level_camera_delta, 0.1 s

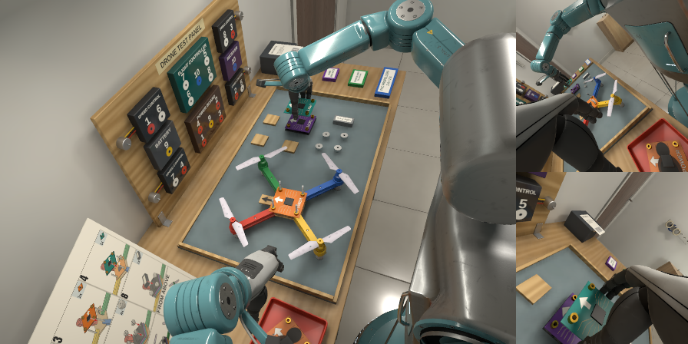R 53 675 844, 1 100 2, 38 -2 92, 76, tips 15 1 124, 21 91 126, 4 92 126. L -55 596 238, 0 100 0, -40 0 -92, 96, tips 15 12 123, 21 -104 125, 4 -106 125. Base. Camera 778, -8 75 66, 99 11 0

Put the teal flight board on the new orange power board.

R493483463500499500485t500507501i500496500m500498500 L500500500t500500500i500499500m500501500
